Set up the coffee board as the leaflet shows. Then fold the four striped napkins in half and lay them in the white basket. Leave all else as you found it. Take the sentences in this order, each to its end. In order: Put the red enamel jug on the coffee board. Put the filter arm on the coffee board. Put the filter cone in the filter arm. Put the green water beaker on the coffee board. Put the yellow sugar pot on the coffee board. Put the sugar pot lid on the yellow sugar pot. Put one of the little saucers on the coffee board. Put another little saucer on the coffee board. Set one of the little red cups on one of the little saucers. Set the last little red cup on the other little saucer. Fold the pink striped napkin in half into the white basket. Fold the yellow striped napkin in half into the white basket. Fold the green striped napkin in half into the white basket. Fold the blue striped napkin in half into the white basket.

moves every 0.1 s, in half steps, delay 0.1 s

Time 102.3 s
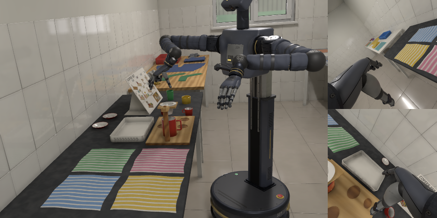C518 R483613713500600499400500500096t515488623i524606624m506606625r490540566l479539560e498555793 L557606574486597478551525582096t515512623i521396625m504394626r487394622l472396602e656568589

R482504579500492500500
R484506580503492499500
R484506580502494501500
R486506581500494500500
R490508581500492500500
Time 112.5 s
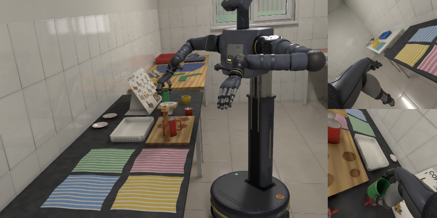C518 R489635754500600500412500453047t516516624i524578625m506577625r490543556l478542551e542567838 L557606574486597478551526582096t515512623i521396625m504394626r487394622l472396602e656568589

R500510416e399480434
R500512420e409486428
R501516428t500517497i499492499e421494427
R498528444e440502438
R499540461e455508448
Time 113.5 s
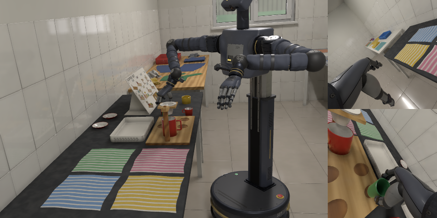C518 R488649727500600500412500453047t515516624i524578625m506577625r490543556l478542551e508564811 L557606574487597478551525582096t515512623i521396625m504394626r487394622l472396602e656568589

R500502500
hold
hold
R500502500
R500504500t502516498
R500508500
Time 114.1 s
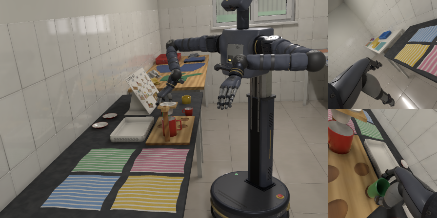C518 R488651726500600500412500453047t515516624i524578625m506577625r490543556l478542551e508565810 L557606574487597478551525582096t515512623i521396625m504394626r487394622l472396602e656568589

R497510501
R497514501
R498514499
R500516500
R500516500
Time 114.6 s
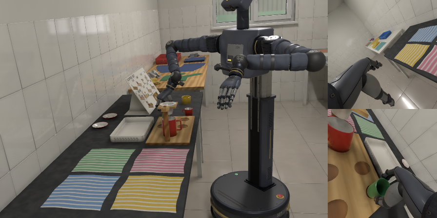C518 R488654726500600500412500453047t516516624i524578625m506577625r490543556l478542551e507566809 L557606574487597478551525582096t515512623i521396625m504394626r487394622l472396602e656568589

R500514500
R500512500
R500510500
R500506500
hold
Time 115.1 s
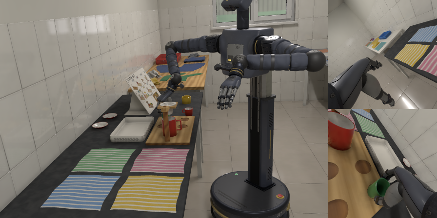C518 R487657726500600500412500453047t516515624i524578625m506577625r490543556l478542551e506567808 L557606574486597478551526582096t515512623i521396625m504394626r487394622l472396602e656568589

hold
Rt500512498i499494499m500494499
Rt500504500i500498500m500498500
Rt500499500i500501500m500501500
Rt500498500i500502500m500502500
Rt500497500i500503500m500503500
Rt500496500i500504500m500504500
Rt500489500i500511500m500511500r500498504l500498504
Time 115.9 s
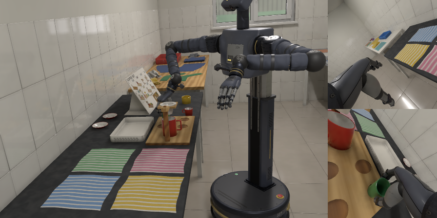C518 R487658726500600500412500453052t516513624i524580625m506579625r490543556l478542551e506568808 L557606574487597478551525582096t515512623i521396625m504394626r487394622l472396602e656568589

Ri500511500m500511500l500499503
Ri500507500r500498507l501498505
Rl501500503
Rr500500504l500500503
Rr500500502l500500502
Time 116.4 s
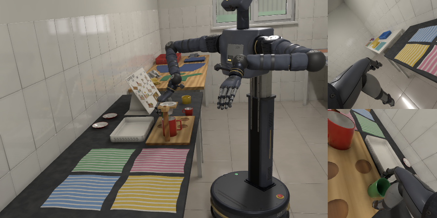C518 R487658726500600500412500453075t516502624i524592626m506591625r490540563l478540556e506568808 L557606574486597478551525582096t515512623i521396625m504394626r487394622l472396602e656568589

Rt499500500r500500502
Rr500500502l500500501
Rl500500501
hold
R500494500
R500484500l501499501
R500470500
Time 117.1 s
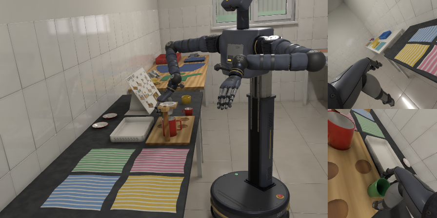C518 R487657726500600500412500453075t515502624i524592626m506591625r490540566l478540559e506567808 L557606574487597478551525582096t515512623i521396625m504394626r487394622l472396602e656568589

R501460503
R502452505
R502448513
R503454531500498500500
R507466549500496500500
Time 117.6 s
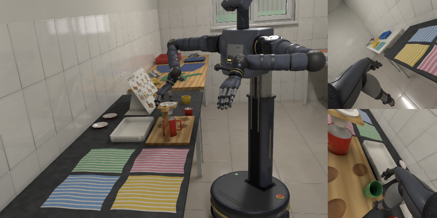C518 R488644730500600500412500453075t515502624i524592626m506591625r490540566l479539560e512563816 L557606574487597478551525582096t515512623i521396625m504394626r487394622l472396602e656568589

R512480566500494500500
R513490576500492500500
R513494580500492500500
R513494580500492500500
R513494580500494500500e604500556
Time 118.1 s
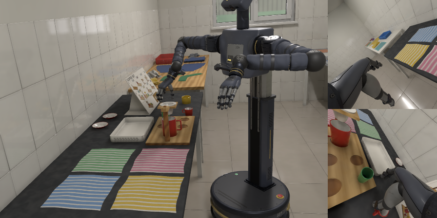C518 R491641747500600500415500448075t515502624i524592626m506591625r490540566l479539560e529563831 L557606574486597478551525582096t515512623i521396625m504394626r487394622l472396602e656568589

R512494582500494500500
R513492580500492500500
R515494581501492498500
R516496579501492498500
R517498578500492500500m500501500e570458513
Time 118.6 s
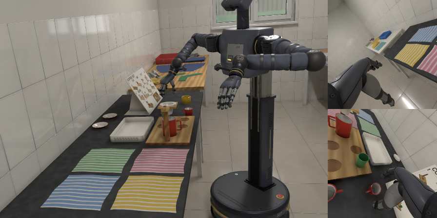C518 R494639769500600500418500442075t515502624i524592626m506591625r490540566l479539560e555560842 L557606574487597478551525582096t515512623i521396625m504394626r487394622l472396602e656567589

R522498576500492500500e561450506
R528500574500492500500t500498500i500502500m500502500
R532502570501492498500
R533504566501492498500t500498500i500502500m500502500e525438491
R535504565502492501500t500498500i500503500m500503500e556482498
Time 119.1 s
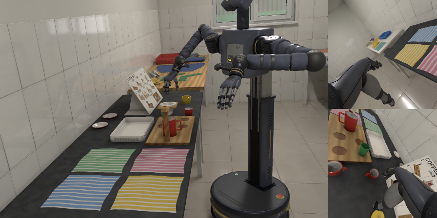C518 R502639788500600500423500437079t515500624i524593626m506593625r490540566l479539560e569545843 L557606574486597478551526582096t515512623i521396625m504394626r487394622l472396602e656568589

R541506568502492501500t500498500e587524504
R548508567500490500500t500497500i500503500m500503500
R549508565498490499500
R550508563498490499500t500497500i500503500m500503500
R548510563500490500500e567522486
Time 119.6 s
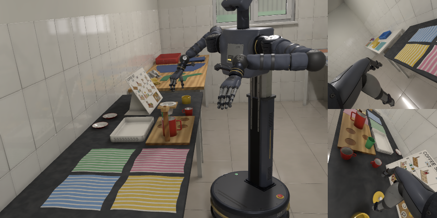C518 R513641806500600500427500431087t514496624i524598626m507597625r490540566l479539560e590549843 L557606574486597478551526582096t515512623i521396625m504394626r487394622l472396602e656567589

R546514562500490500500t501497500i500502500m500503500e541500488
R543518560501490498500e523492492
R536528551t500499500e516504495
R526538539500496500500e507514499
R520544527e496518503
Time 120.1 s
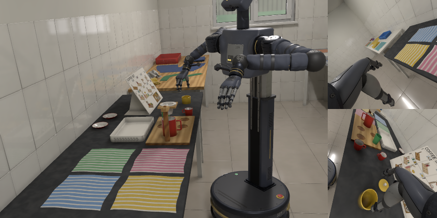C518 R524646821500600500432500426093t515493624i524600626m507601625r490540566l479539560e602553840 L557606574486597478551525582096t515512623i521396625m504394626r487394622l472396602e656568589

R515544519e488510505
R508532514
R505520507
R503510504
hold
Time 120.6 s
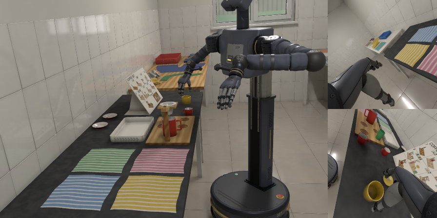C518 R527655825500600499433500426093t515493624i524600626m507601625r490540566l479539560e601556840 L557606574487597478551525582096t515512623i521396625m504394626r487394622l472396602e656568589

hold
hold
R500504500
R500510500
R500518500
R500524500
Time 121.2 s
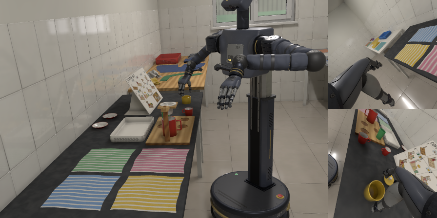C518 R527657825500600500433500426093t515493624i524600626m507601625r490540566l479539560e601558841 L557606574486597478551525582096t515512623i521396625m504394626r487394622l472396602e656568589

R500530500
R498532499
R500530500
R501526498
R501520498
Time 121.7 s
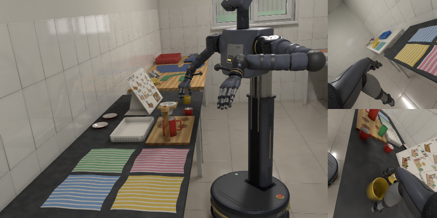C518 R527664825500600499433500426093t515493624i524600626m507601625r490540566l479539560e599563841 L557606574487597478551525582096t515512623i521396625m504394626r487394622l472396602e656568589

R500514500
hold
hold
hold
Rt500509500i500492500m500491500
Rt500513500i500488500m500488500
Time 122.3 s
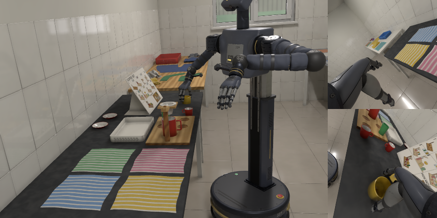C518 R527667825500600500433500426092t515493624i524600626m507600625r490540566l479539560e599566841 L557606574486597478551525582096t515512623i521396625m504394626r487394622l472396602e656568589

Rt500512500i500490500m500488500
Rt500511500i500490500m500489500
Rt500504500i500499500m500498500
Rt500509500i499497500m500496500r500500498l500500498
Rt501516499i499495500m500493499r500500497
Rt501517499i499492500m500491499r500500497l501500497
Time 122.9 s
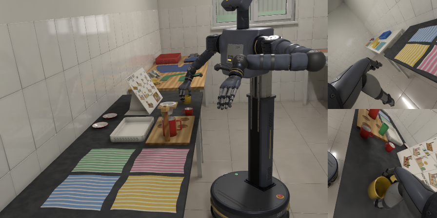C518 R527667825500600500433500426064t515508624i524586626m507586625r490540566l479539559e599566841 L557606574487597478551525582096t515512623i521396625m504394626r487394622l472396602e656568589

Rt501517498i500491499m500490498r500500497
Rm500489498r500500497l501501497
Rt500517498r500500497
Rt500518498r500500497l500500498
Rr500500497l500500498
R500496500
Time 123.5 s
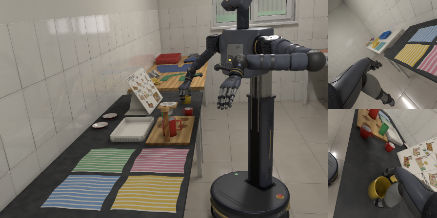C518 R527667825500600500433500426061t515509624i524585625m507585625r490540560l479540554e599566841 L557606574487597478551525582096t515512623i521396625m504394626r487394622l472396602e656568589

R500490500
R500478500r500501498l500501499
R500464500e502468501
R501450498
R499440497t501518498r499501499l500501499
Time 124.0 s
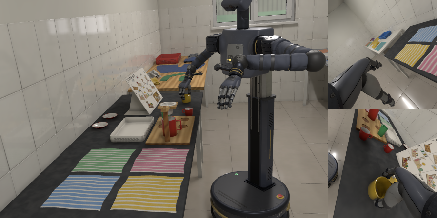C518 R527663825500600500433500426061t515509624i524585625m507585625r490541557l479541552e599562841 L557606574487597478551526582096t515512623i521396625m504394626r487394622l472396602e656568589

R492436493
R483440486
R470450475r500502499
R457464463500498500500
R445474454
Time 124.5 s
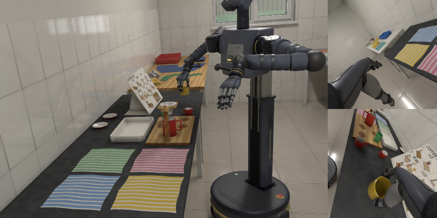C518 R523647822500600500433500426061t515509624i524585625m507585625r490542556l478542551e599551840 L557606574486597478551526582096t515512623i521396625m504394626r487394622l472396602e656568589

R439478449500498500500e432474511
R437480448500498500500e425474509
R438482446e422478505
R439482449
R439482449500498500500
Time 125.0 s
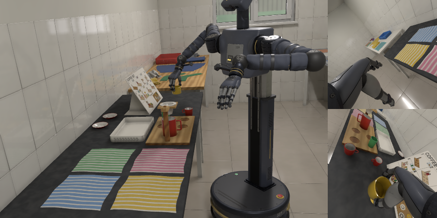C518 R508641809501600500434500425061t515509624i524585625m507585625r490543556l478542551e581544843 L557606574486597478551526582096t515512623i521396625m504394626r487394622l472396602e656567589

R438482446
R438482446501498503500
R438482446501498503500
R441482445
R446484444500498500500
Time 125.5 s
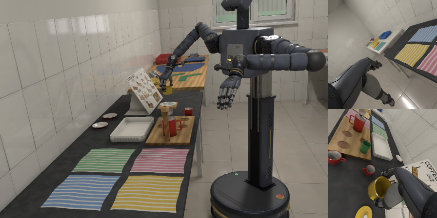C518 R491637795500600500436500424061t515509624i524585625m507585625r490543556l478542551e562541841 L557606574487597478551526582096t515512623i521396625m504394626r487394622l472396602e656567589

R453488440
R462490436
R471492432
R481496426e444496477
R488498421t502518499i499492500e445502475
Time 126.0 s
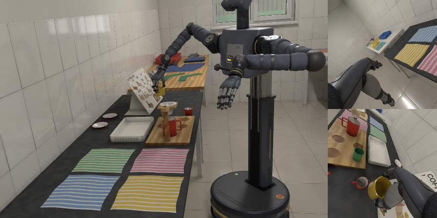C518 R479634778500600500436500423061t515509624i524585625m507585625r490543556l478542551e545540836 L557606574487597478551526582096t515512623i521396625m504394626r487394622l472396602e656567589

R492500418
R495502417
R497502418
R498502417
R498500417
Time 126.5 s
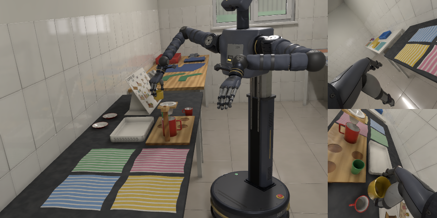C518 R477635754500600500436501423061t516509625i524585625m507585625r490543556l478542551e530551831 L557606574487597478551525582096t515512623i521396625m504394626r487394622l472396602e656567589

R498502417499500502500
R498502417
R500502416
R502504417
R506504419500502500500
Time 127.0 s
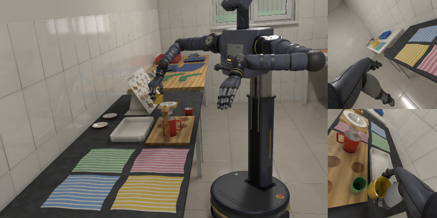C518 R477635734500600500436500423061t516509625i524585625m507585625r490543556l478542551e522568825 L557606574487597478551525582096t515512623i521396625m504394626r487394622l472396602e656567589

R510504419
R515506417499504502500
R518510421
R519512424500504500500
R518520434500504500500
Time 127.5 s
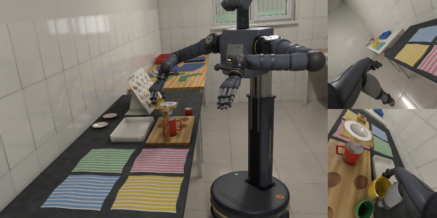C518 R480637712500600500435500424061t516509625i524585625m507585625r490543556l478542551e513587810 L557606574487597478551525582096t515512623i521396625m504394626r487394622l472396602e656567589

R514534449
R510548465500502500500t500518498m499491499
R508558481e503526479
R505558491
R502552496
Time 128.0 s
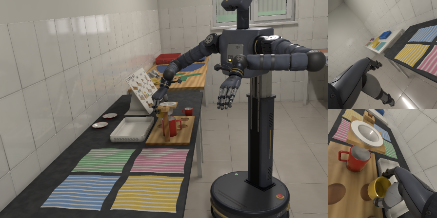C518 R483648700500600500433500426061t515510625i524585625m506585625r490543556l478542551e511599798 L557606574487597478551525582096t515512623i521396625m504394626r487394622l472396602e656568589

R502540496
R501526498
R503514499
hold
R500500500
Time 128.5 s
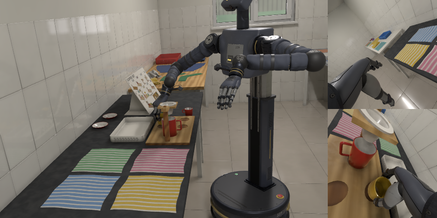C518 R483657699500600500433500426061t515510625i524585625m506586625r490543556l478542551e513602797 L557606574487597478551525582096t515512623i521396625m504394626r487394622l472396602e656568589

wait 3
R500500500
R500502500
R500506500t499517498m500490499
R500510500
R500514500
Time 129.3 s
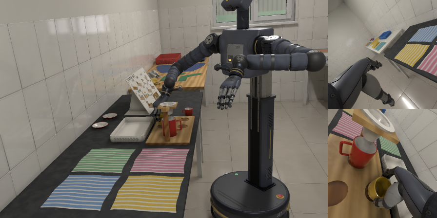C518 R483658699500600500433500426061t515510625i524585625m506586625r490543556l478542551e513603797 L557606574487597478551525582096t515512623i521396625m504394626r487394622l472396602e656568589

R500514500
R500514500
R500514500
R500514500
R501512498
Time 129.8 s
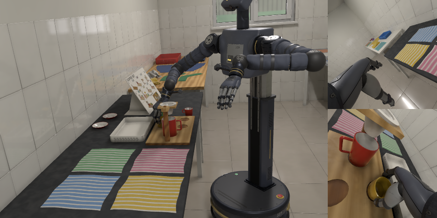C518 R483662699500600500433500426061t514509624i524585625m506585625r490543556l478542551e514604796 L557606574487597478551525582096t515512623i521396625m504394626r487394622l472396602e656568589

R500508500t502518499
R502504501
hold
hold
R500506500t501514499i499494500m500493499
Rt500505500i500498500m500498500
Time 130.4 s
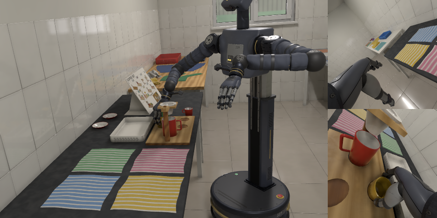C518 R483664699500600500433500426062t514509624i524585625m506586625r490543556l478542551e514605796 L557606574486597478551526582096t515512623i521396625m504394626r487394622l472396602e656568589

Rt500499500i500501500m500501500
Rt500498500i500502500m500502500
Rt500497500i500503500m500503500
Rt500496500i500504500m500504500
Rt501490500i500509500m500509500r500498504l500500503
Rt501492500i500508500l500499503
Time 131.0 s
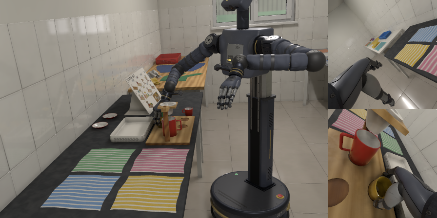C518 R483664699500600500433500426071t514504625i524589626m506590625r490543556l478542551e514605796 L557606574487597478551525582096t515512623i521396625m504394626r487394622l472396602e656568589

Rr500498507l501498506
Rm500501500r500499504l500499503
Rr500500504l500500503
Rr500500502l500500502
Rr500500502
Rr500500502
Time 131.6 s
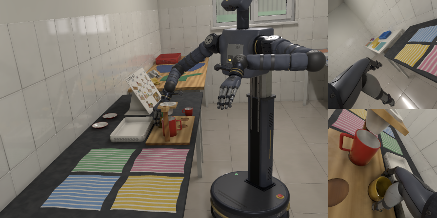C518 R483664699500600500433500426084t514497624i524596626m506596625r490541565l478540558e514605796 L557606574486597478551525582096t515512623i521396625m504394626r487394622l472396602e656568589

Rl501500501
R500498500
R500492500l500499501
R500484500r500499500
R502472501
R502458501
R500444500l501500500
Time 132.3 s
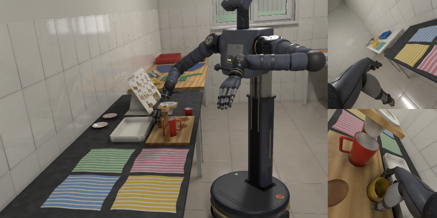C518 R483660699500600500433500426084t514497624i524596626m506596625r490540566l478539560e513603797 L557606574487597478551525582096t515512623i521396625m504394626r487394622l472396602e656568589

R498436504
R500436513
R501442523
R500454541
R500466555
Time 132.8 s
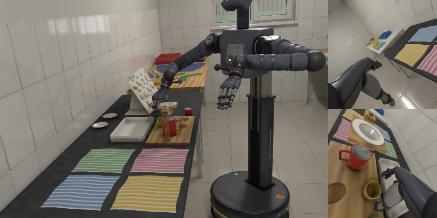C518 R483645701500600500433500426084t515497624i524596626m506596625r490540566l479539560e511597800 L557606574487597478551525582096t515512623i521396625m504394626r487394622l472396602e656568589

R499478568
R500486580
R500490584
R500492584
R501492582
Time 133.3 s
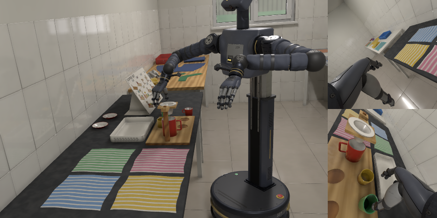C518 R483639720500600500433500426084t515497624i524596626m506596625r490540566l479539560e517582817 L557606574486597478551525582096t515512623i521396625m504394626r487394622l472396602e656568589

R501492582
R501492582
R500492584
R502494583
R503498582
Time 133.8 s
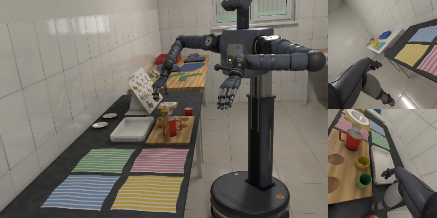C518 R483637742500600500433500426084t515497624i524596626m506596625r490540566l479539560e527558829 L557606574486597478551525582096t515512623i521396625m504394626r487394622l472396602e656568589

R508502582t501505501i500498500m500497500l500500499e537426511
R510504583t500503500i500497500l500501500
R510506583t500503500i500496500m500496500l500501500
R514510583t500502499i500496500m500495500l500500501
R516512579t500503500i500496500m500495500
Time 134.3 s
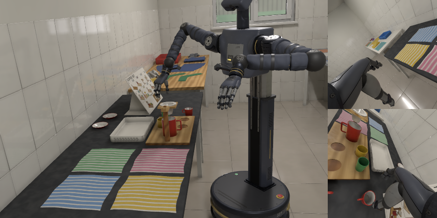C518 R485638764500600500433499426078t515501625i524593626m506593625r490540566l479540559e536537831 L557606574486597478551526582096t515512623i521396625m504394626r487394622l472396602e656567589

R519514579t500504500i500496500m500495500
R520516579t500505500i500496500m500495500
R520516581i500496500m500495500
R518516580t500504500i500495500m500495500
R519514579t500504500i500495500m500495500
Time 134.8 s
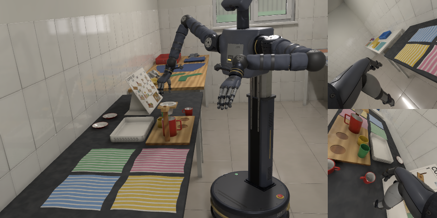C518 R490641785500600500433499426064t515507624i524586625m506585625r490540566l479539560e538525827 L557606574486597478551525582096t515512623i521396625m504394626r487394622l472396602e656567589

R520516579t500504500i500495500m500495500
R519518579t500504500i500495500m500495500e489500492
R518528571t500504500i500495500
R515538560t500504500
R513548548t500504500
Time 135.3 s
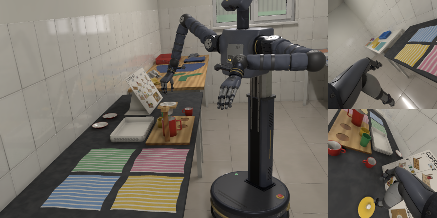C518 R495646806500600500433500426051t515512624i524578626m506577625r490540566l479539560e536524825 L557606574486597478551525582096t515512623i521396625m504394626r487394622l472396602e656568589

R512552536i500498500m500498500l500500499
R511550526t500507499i500496499m500496499r500501498l500500498
R507544520t500501500i500501500m501500500r500501500l501500500
R504530514i500502500m500502500r500500501
R502518508l500500501
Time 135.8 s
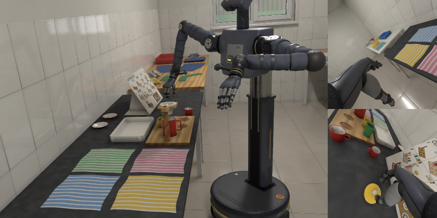C518 R498659816500600500433500426041t515519624i524575625m506574625r490540565l479539559e533536829 L557606574486597478551525582096t515512623i521396625m504394626r487394622l472396602e656568589

R501508503m500501500
hold
R500500500
hold
hold
R500504500
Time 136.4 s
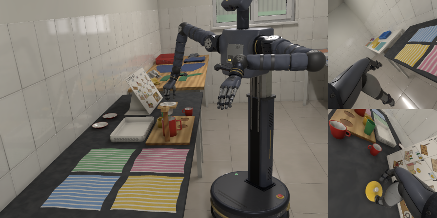C518 R498661817500600500433500426045t515517624i524577625m506577625r490540566l478539560e532538829 L557606574487597478551525582096t515512623i521396625m504394626r487394622l472396602e656568589

R500512500
R500520500
R500526500
R500530500
R500530500
